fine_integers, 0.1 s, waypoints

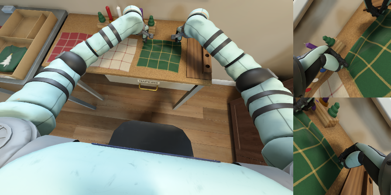R 670 -94 791, 0 0 -100, 99 17 0, 0, tips 11 44 100, 17 48 104, 3 50 104. L 665 91 791, -1 0 -100, -98 17 0, 0, tips 10 -42 101, 17 -33 102, 4 -50 104. Base. Head 7 59. Camera 168 9 1259, 31 6 -95, 12 -99 -3
67025,-9369,79102,20258,24005,5,0,1101,4397,10019,1729,4831,10428,331,5013,10353,66459,9138,79132,20140,-24018,-2,0,970,-4156,10074,1700,-3332,10200,406,-4981,10399,0,0,0,1269,10326

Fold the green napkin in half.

66643,-9327,80220,20132,24032,59,0,1524,5697,9313,1659,3445,9827,421,4562,10154,66385,9210,80252,20249,-24109,16,0,1539,-5642,9353,1593,-2302,9641,394,-4261,10155,-64,54,4,1269,10326
